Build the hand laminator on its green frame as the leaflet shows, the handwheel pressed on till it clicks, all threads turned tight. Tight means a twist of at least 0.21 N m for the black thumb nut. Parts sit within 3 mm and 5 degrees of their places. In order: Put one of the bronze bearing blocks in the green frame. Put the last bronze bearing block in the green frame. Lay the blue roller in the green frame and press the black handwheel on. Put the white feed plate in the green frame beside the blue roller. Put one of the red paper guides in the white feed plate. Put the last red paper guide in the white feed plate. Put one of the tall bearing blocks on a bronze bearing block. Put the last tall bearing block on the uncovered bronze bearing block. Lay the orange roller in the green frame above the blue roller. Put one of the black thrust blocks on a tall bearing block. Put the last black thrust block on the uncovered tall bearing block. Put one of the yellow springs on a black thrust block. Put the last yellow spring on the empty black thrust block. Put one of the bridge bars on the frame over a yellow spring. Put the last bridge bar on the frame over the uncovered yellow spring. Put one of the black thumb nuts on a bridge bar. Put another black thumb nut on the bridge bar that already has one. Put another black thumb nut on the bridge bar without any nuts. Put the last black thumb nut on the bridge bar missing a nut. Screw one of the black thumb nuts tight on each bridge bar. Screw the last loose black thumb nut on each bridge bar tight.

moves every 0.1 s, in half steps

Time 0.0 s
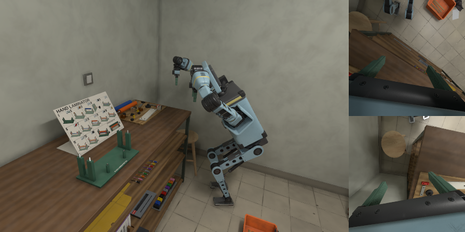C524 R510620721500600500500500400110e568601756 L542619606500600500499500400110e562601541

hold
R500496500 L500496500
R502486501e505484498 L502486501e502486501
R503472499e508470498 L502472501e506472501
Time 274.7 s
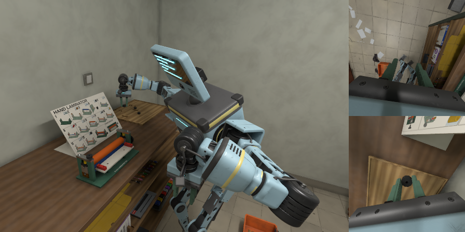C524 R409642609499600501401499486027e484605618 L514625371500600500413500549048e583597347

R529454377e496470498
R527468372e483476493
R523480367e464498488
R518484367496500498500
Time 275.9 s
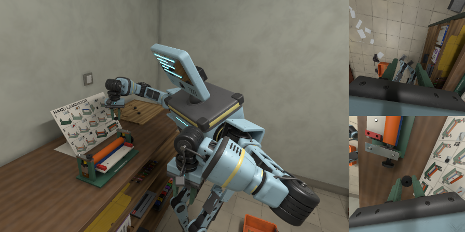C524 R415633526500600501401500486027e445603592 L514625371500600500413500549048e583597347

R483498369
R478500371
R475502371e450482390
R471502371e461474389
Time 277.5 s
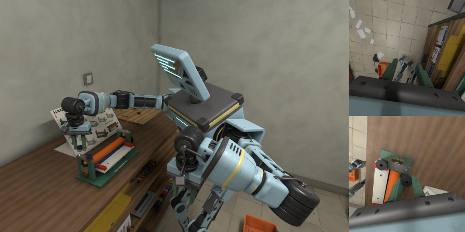C524 R395635450500600500401500486027e428596518 L514625371500600500413500549048e583597347

R500504491
R501506480502500501500
R503510477
R501510480502500501500
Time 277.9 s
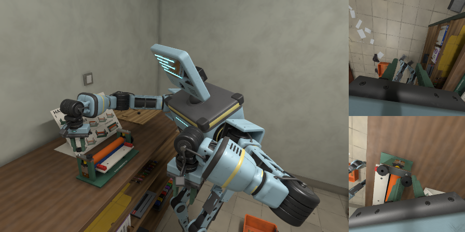C524 R395636446500600501401500486027e429596514 L514625371500600500413500549048e583597347

R501508489
hold
hold
R500506500
R500510500
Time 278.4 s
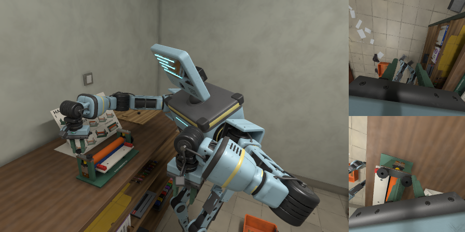C524 R395637445499600501401500486027e429597512 L514625371500600500413500549048e583597347

R500512500
R499512502
R499508502
R499504502
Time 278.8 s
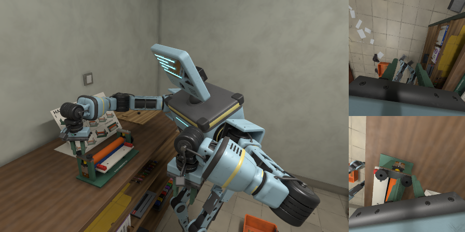C524 R395639445499600501401500486027e429598512 L514625371500600500413500549048e583597347

hold
hold
R499504502500524500500
R499504502500550500500
R499504502500576500500
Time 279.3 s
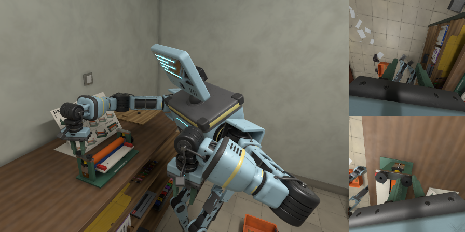C524 R395639445500600501400500498027e429598512 L514625371500600500413500549048e583597347

R499504502500594500500
R499504502500602500500
R499504502500600500500
R499504502500586500500
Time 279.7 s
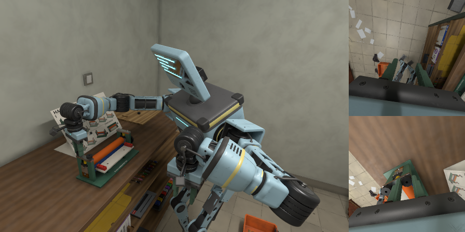C524 R395639445500600501426499568027e429598512 L514625371500600500413500549048e583597347

R499504502500566500510
R499504502500544500507
R499502502500528500500
hold
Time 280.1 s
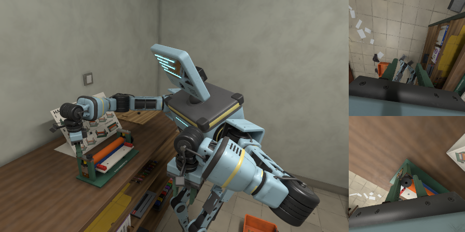C524 R395640445500600501453499588034e429599512 L514625371500600500413500549048e583597347

hold
hold
hold
R500484500
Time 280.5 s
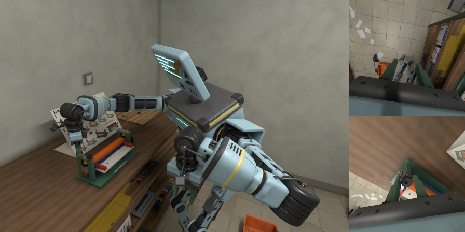C524 R395639445500600501456499590034e429599512 L514625371500600500413500549048e583597347

R500468504500500500511
R505464530499496502500
R509472564500492500500
R513488591500488500500
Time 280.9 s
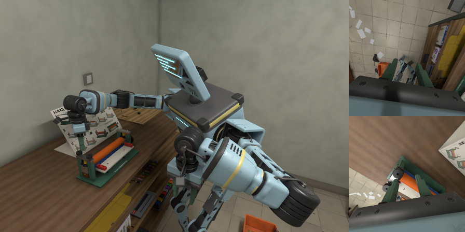C524 R396633452500600501454499589045e427596520 L514625371500600500413500549048e583597347

R516500601500484500500e483504613
R516508606500484500500e492492618
R518510607501484498500e500498615
R518514607501484498500e507508610
